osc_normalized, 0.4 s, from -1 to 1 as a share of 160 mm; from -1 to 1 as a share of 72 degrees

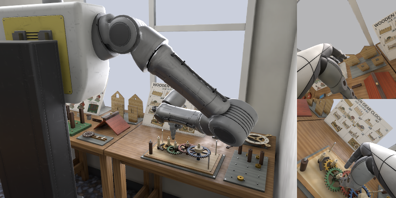R 426 -297 123, 2 1 -100, 100 9 2, 16, tips 15 28 134, 16 73 136, 7 47 79, -11 43 71. L 649 202 370, 0 0 -100, -100 0 0, 104, tips 9 10 133, 25 -112 135, 6 -113 135, -11 -113 131. Base. Camera -565 -525 607, 90 32 -29, 33 -94 -2

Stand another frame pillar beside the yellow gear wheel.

[0.121, -0.672, 0.000, -0.003, 0.016, -0.137, 0.69, 0.000, 0.000, 0.000, 0.000, 0.000, 0.000, 0.000, 0.000, 0.000, 0.000, 0.000, 0.000, 0.000, -0.002, 0.000, 0.000, 0.000, 0.000, -1.00, 0.000, 0.000, 0.000, 0.000, 0.000, 0.000, 0.000, 0.000, 0.000, 0.000, 0.000, 0.000, 0.000, 0.000, 0.000]
